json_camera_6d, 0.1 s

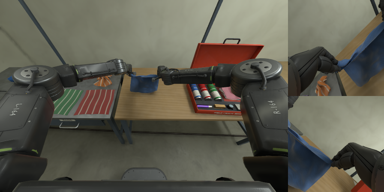R 106 -154 696, -3 22 97, -7 -97 22, 0, tips 11 35 106, 17 44 106, 3 41 105, -10 38 102, -23 40 92. L -99 -156 695, 4 43 90, -14 90 -42, 0, tips 11 -33 106, 17 -42 106, 4 -41 107, -10 -38 102, -24 -40 92. Base. Head 0 49. Camera 636, 0 -66 -75
{"right": {"position": [0.106, -0.154, 0.696], "rotation": [-0.997, 0.060, -0.049, -0.070, -0.973, 0.218], "gripper": 0.000, "thumb": [0.011, 0.035, 0.106], "index": [0.017, 0.044, 0.106], "middle": [0.003, 0.041, 0.105], "ring": [-0.010, 0.038, 0.102], "little": [-0.023, 0.040, 0.092]}, "left": {"position": [-0.099, -0.156, 0.695], "rotation": [0.990, 0.108, -0.091, -0.137, 0.896, -0.423], "gripper": 0.000, "thumb": [0.011, -0.033, 0.106], "index": [0.017, -0.042, 0.106], "middle": [0.004, -0.041, 0.107], "ring": [-0.010, -0.038, 0.102], "little": [-0.024, -0.040, 0.092]}, "base": [0.000, 0.000, 0.000], "head": [0.002, 0.851]}

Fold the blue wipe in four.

{"right": {"position": [0.106, -0.122, 0.699], "rotation": [-0.997, 0.057, -0.056, -0.067, -0.975, 0.210], "gripper": 0.001, "thumb": [0.013, 0.049, 0.101], "index": [0.017, 0.035, 0.103], "middle": [0.004, 0.038, 0.104], "ring": [-0.010, 0.038, 0.102], "little": [-0.024, 0.040, 0.092]}, "left": {"position": [-0.099, -0.125, 0.700], "rotation": [0.990, 0.107, -0.094, -0.138, 0.884, -0.447], "gripper": 0.000, "thumb": [0.014, -0.050, 0.100], "index": [0.017, -0.034, 0.102], "middle": [0.004, -0.035, 0.104], "ring": [-0.010, -0.038, 0.102], "little": [-0.024, -0.040, 0.092]}, "base": [0.000, 0.000, 0.000], "head": [0.004, 0.850]}
